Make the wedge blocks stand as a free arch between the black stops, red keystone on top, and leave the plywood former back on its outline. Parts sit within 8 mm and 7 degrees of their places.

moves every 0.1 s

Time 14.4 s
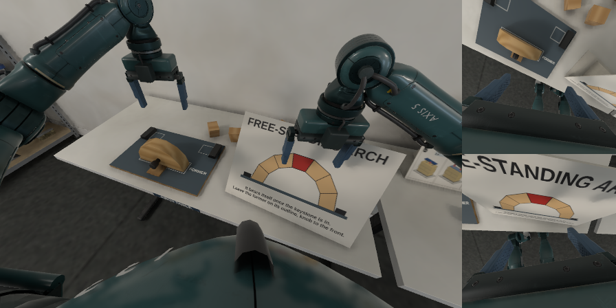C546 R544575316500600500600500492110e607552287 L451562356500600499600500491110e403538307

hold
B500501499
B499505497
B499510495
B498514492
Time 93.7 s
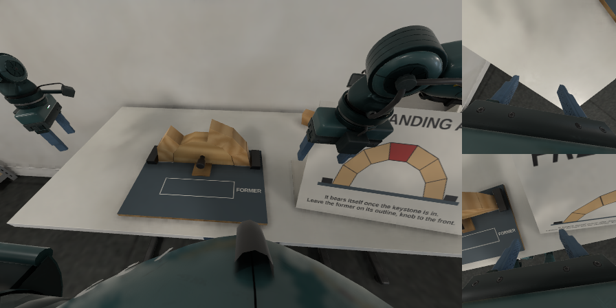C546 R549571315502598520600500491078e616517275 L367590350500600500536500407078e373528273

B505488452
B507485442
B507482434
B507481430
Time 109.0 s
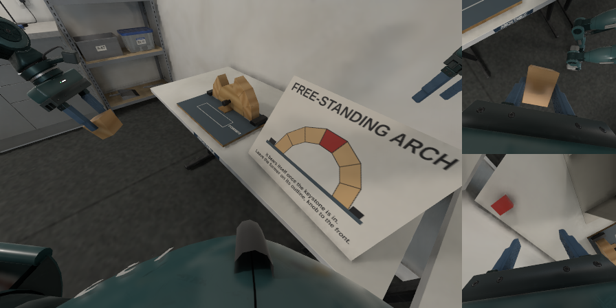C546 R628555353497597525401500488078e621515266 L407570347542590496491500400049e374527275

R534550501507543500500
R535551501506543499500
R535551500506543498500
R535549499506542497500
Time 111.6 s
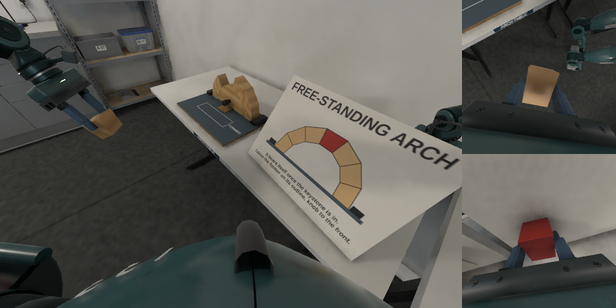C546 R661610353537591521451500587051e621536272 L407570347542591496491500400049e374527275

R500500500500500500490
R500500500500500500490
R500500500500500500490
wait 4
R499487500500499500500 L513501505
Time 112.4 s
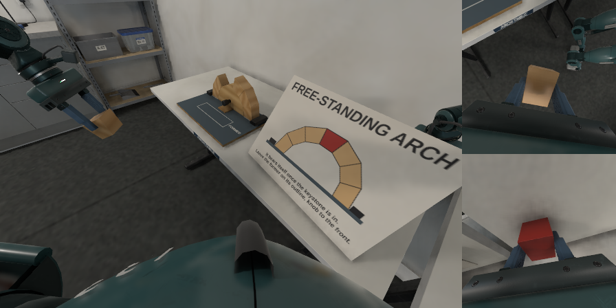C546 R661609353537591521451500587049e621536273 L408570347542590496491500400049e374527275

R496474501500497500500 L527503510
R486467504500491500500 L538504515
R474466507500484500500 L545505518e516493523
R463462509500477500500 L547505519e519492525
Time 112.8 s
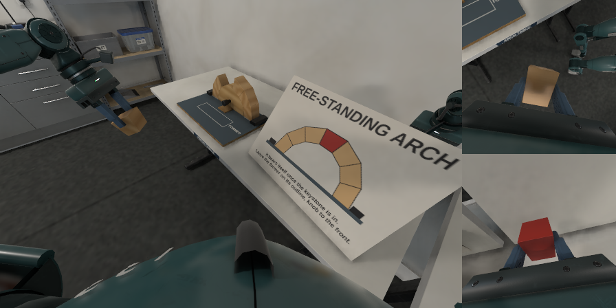C546 R653595355533590527436500577049e624530268 L425572354542591496490500400049e379526283

R454460510500471500500 L544504517
R451458511500469500500 L533504513
R450458512500469501500 L522503509
R450458512500469501500e497485500 L511501505
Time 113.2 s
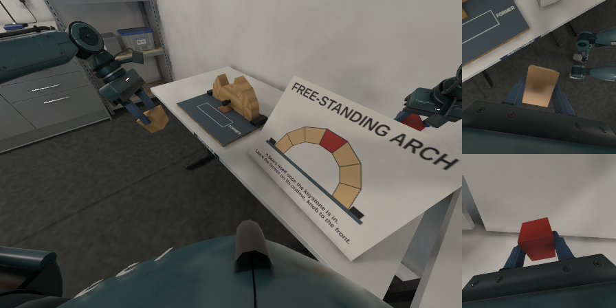C546 R631577359517591539408500540049e626524263 L438574359542591496490500400049e386524291

R450458511500468500500
R449457510500468500500 L500499500
R449458509500469500500
R450458510500469500500
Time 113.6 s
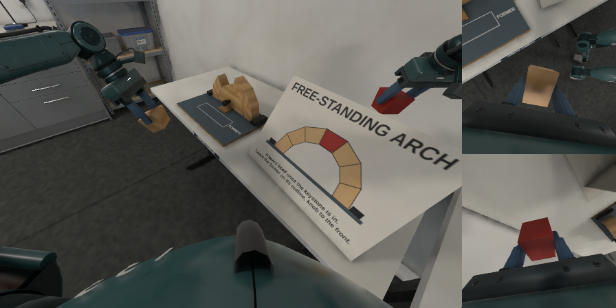C546 R609559363498591542400501493049e623518265 L439574359542590496491500400049e386524292

R451458509500469500500
R450458508500469500500
R450458508500469500500
R450458508500469500500
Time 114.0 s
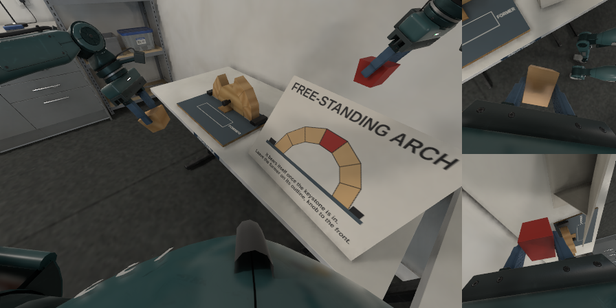C546 R590542367481591537411501454049e615512274 L439574359542591496491500400049e386524292

R451459507500469500500
R450461506500468500500
R449467503500468500500
R448490493500470500500e475493516
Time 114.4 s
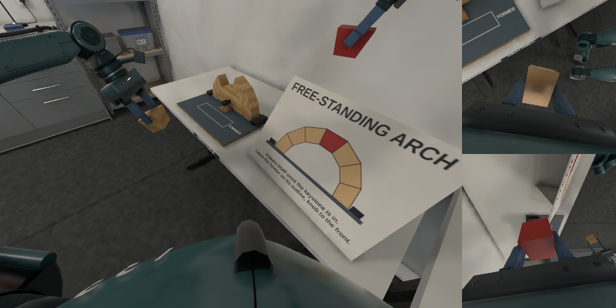C546 R565525368465591522448500415049e598506287 L439574359542590496491500400049e386524292

R451515483501474500500e499505504
R458534477500479501500e514514496
R464543474500483501500
R468546474500485500500
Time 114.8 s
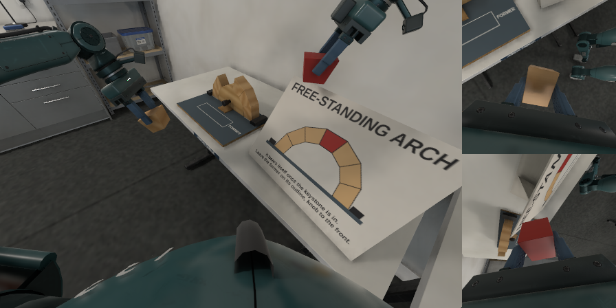C546 R547540358460591510477500403049e601510287 L439574359542590496491500400049e386524292

R470544475500487500500
R477535480500490500500
R485523486500493500500
R493511493
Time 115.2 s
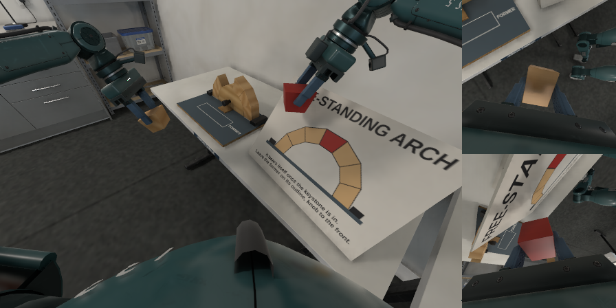C546 R538553351459591505490501401049e604516287 L439574359542590496491500400049e386524292

R498503497499499501500
R500500499
R500500500500500500500
hold
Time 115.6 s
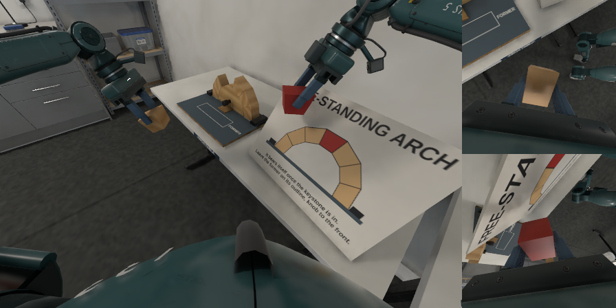C546 R538554350458591504491500400049e604517287 L439574359542590496491500400049e386524292

hold
R500499500
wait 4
B501502498
B502505496
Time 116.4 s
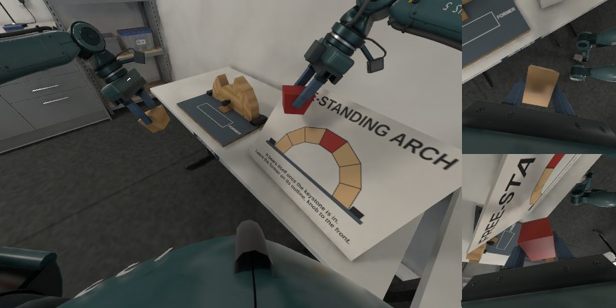C546 R538554350458591504491500400049e604517288 L439574359542591496491500400049e386524292

B503507495
L500500500 B504509493
B505511491
B506514489
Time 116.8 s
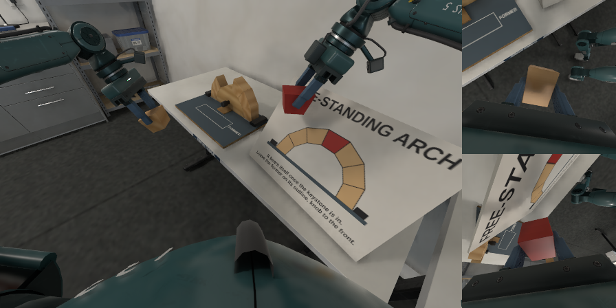C546 R538554350458591504491500400049e605517287 L439574359542591496491500400049e387524291

B506516488
B507518486
B508520484
B510522483
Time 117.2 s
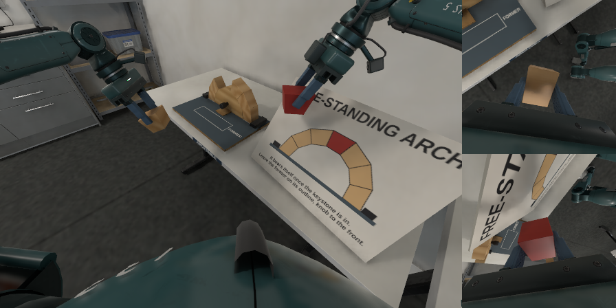C546 R538554350458591504491500400049e605517288 L439574359542591496491500400049e387524291

B511524481
B511526480
B511527479
L500499500 B512529477
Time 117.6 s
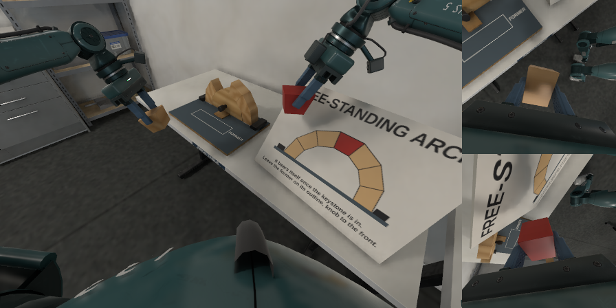C546 R538554350458591504491500400049e605517288 L439574359542590496491500400049e387524290

B513531476
B514532475
B515533474
B515534473
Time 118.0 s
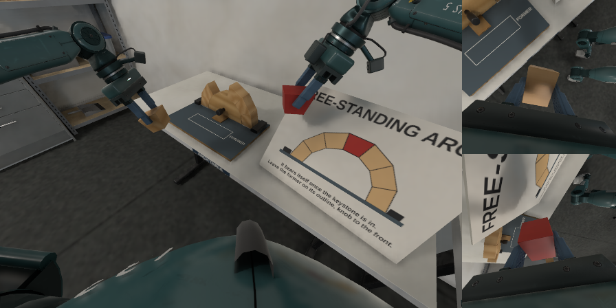C546 R538554350458591504491500400049e605517288 L439574359542591496491500400049e387524290

B516536472
B516537471
B516538470
B516538470
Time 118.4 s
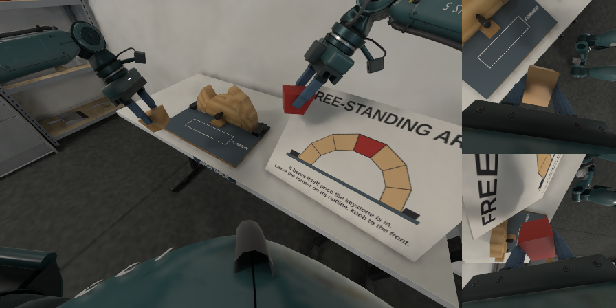C546 R538554350458591504491500400049e606517288 L439574359542590496491500400049e388524290

B517538470
B517538470
B518539469
B518540468
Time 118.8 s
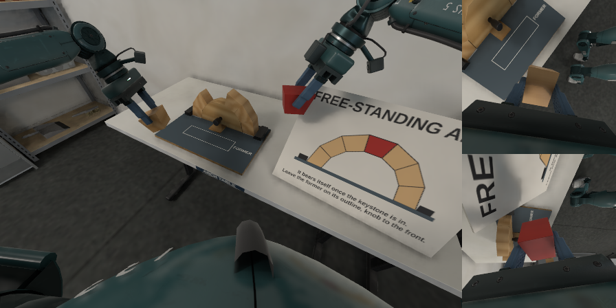C546 R538554350458591504491500400049e604517287 L439574359542591496491500400049e386524292

B517540469
B517540469
B517539469
B517538470
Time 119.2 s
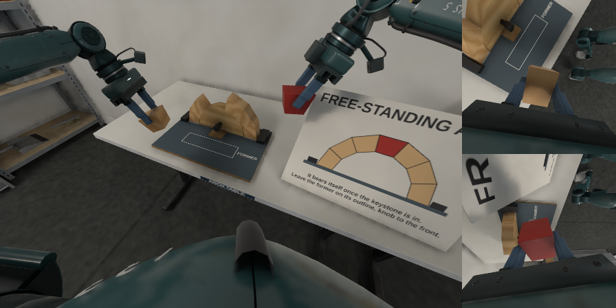C546 R538554350458591504491500400049e606517288 L439574359542590496491500400049e388524290

B517539470
B517538470
B516537471
B516536472
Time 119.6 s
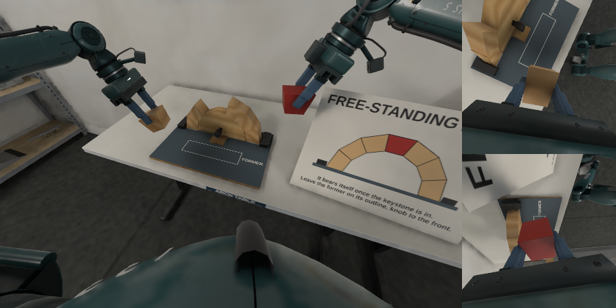C546 R538554350458591504491500400049e604517287 L439574359542590496491500400049e386524292

B515535472
B515534473
B514533474
B514531475
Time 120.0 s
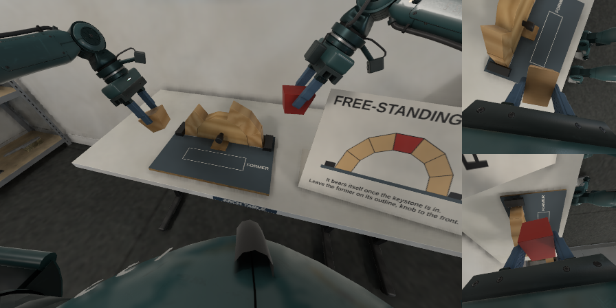C546 R538554350458591504491500400049e605517288 L439574359542590496491500400049e387524290

B513530477
B512529478
B511527479
B511524480
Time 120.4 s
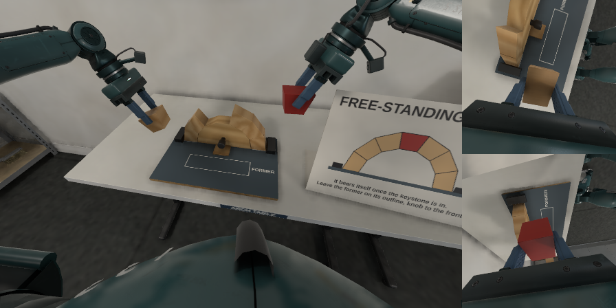C546 R538554350458591504491500400049e605517288 L439574359542590496491500400049e387524291

B510522482
B509521484
B508519485
B507517486
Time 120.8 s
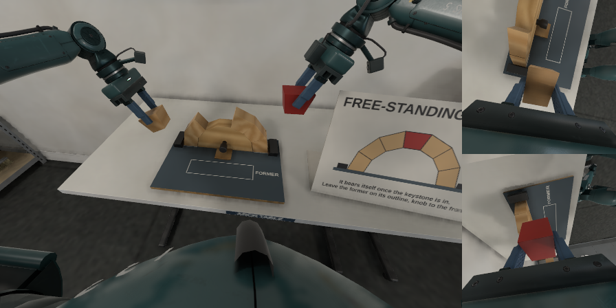C546 R538554350458591504491500400049e605517287 L439574359542590496491500400049e387524291

B506515488
B505513490
B504511492
B503508494
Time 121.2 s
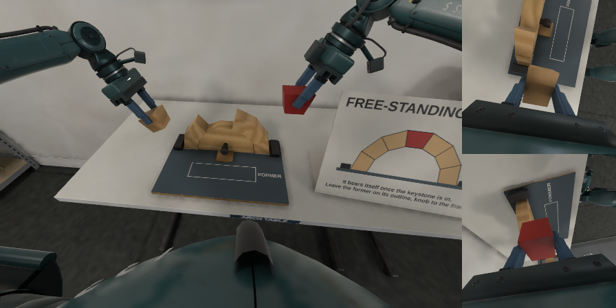C546 R538554350458591504491500400049e605517287 L439574359542590496491500400049e387524292

B503506496
B502503497
hold
hold
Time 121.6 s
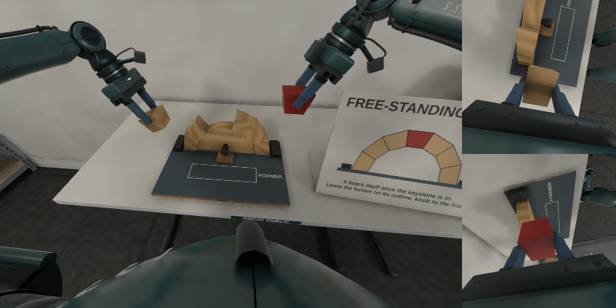C546 R538554350458591504491500400049e604517287 L439574359542590496491500400049e386524292

hold
hold
L514491503
L530482506
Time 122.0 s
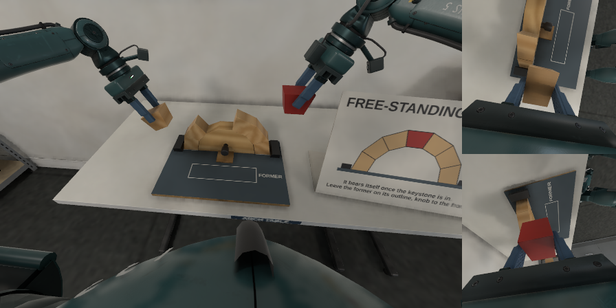C546 R538554350458591504491500400049e604517287 L443571360543590496491500400049e388524293

L543475509
L549472511e530484520
L554474511e535483520
L555482511501499499500e536488520
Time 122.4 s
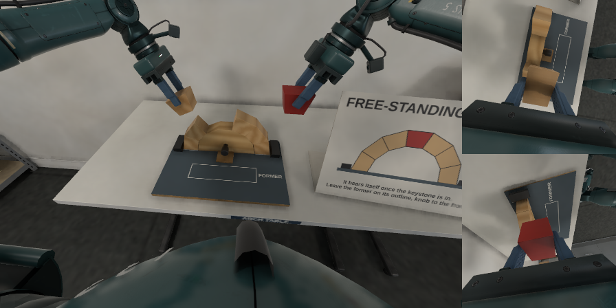C546 R538554350458591504491500400049e604516287 L465560365542591496491500400049e400518302

L548507510e530501518
L536530509e523511516
L523535506e514513511
L512527503
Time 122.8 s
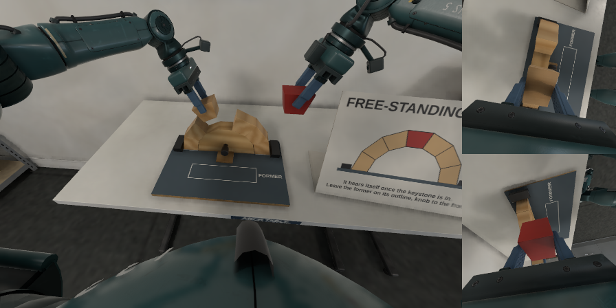C546 R538554350458591504491500400049e604517287 L479571368543590496491500400049e411520309

L504514500
L500505500
hold
hold
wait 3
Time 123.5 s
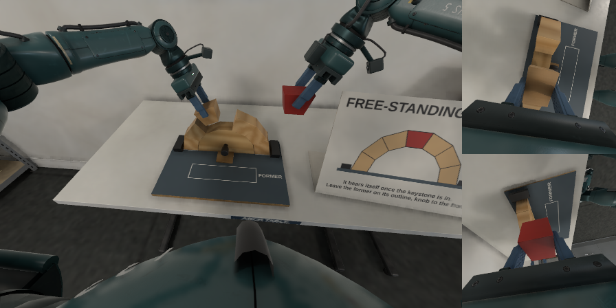C546 R538554350458591504491500400049e604517287 L479574368543590497491500400049e411522309

L499508500499500500500
L498516501498500501500
L498517501
L498513500
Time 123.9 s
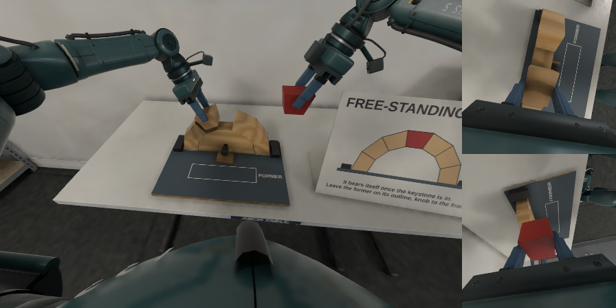C546 R538554350458591504491500400049e604517287 L479579368542590495491498400049e412525310

L498509500
L499506500
L500503500
hold
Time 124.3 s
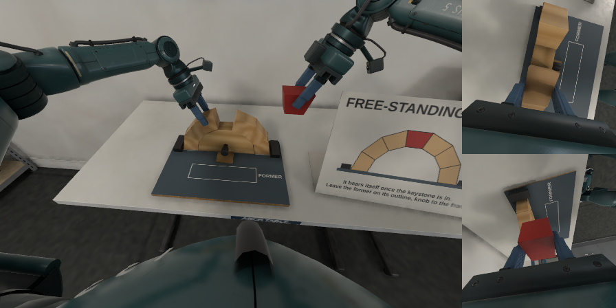C546 R538554350458591504491500400049e604517287 L478582368543590495491499400049e411526310

hold
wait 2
R483500507 L499501500500500500523
R464499515 L498499500
R449499521500499500500 L495489501
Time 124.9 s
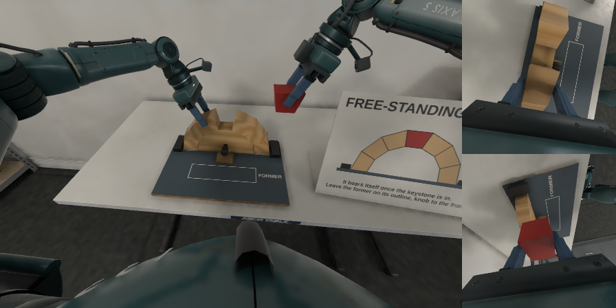C546 R530554353458591503491500400049e598516292 L478582368543590495491499400061e411526310

R443499523 L492477499e496486495
R440500524500499500500 L490473489500500501500
R440503525501499500500 L489473478500500503500
R446515522501499500500 L488474465501499504500
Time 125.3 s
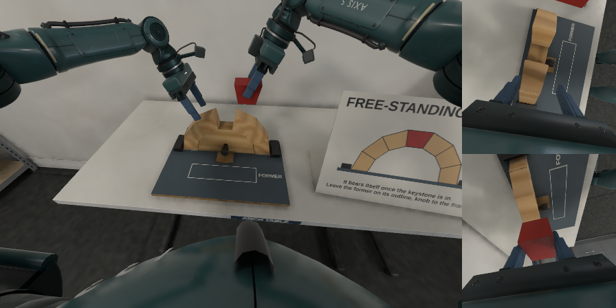C546 R504554363458591502493499400049e573516303 L474571364541591495492499400072e406520306

R455527519 L489474455501499504500
R474531512 L490473455500500504500e474484476
R490529505 L491471460500500504500e480483478
R500517502 L494474470e488486484
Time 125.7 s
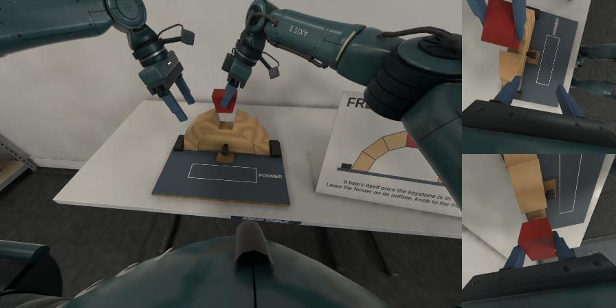C546 R491566368458591502493500400049e559523306 L469559345535594498493500400072e395513296

L497480482500501501500
L498489492
R500500500
hold
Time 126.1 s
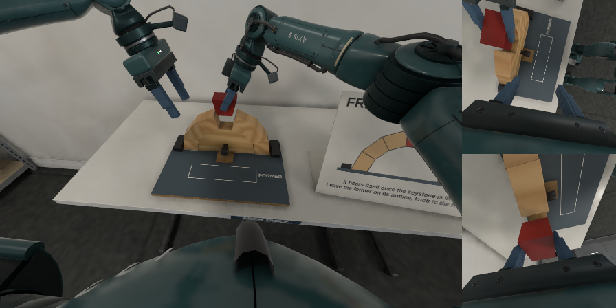C546 R491568368458591503493500400049e559524306 L468554341534594498492500400072e393510293

hold
hold
R501510500
R501519500501500500500
